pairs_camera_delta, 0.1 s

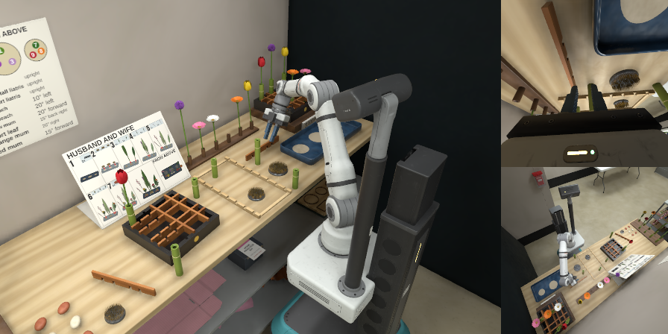R 83 -130 1805, -32 92 21, 74 38 -56, 25. Base. Camera 1034, -2 -81 -58

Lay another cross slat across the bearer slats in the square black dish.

position x=+1 y=+4 z=+3 rotation rx=+0.3 ry=-0.1 rz=-0.1 | base forward=+0 left=+0 turn_left=+0.0
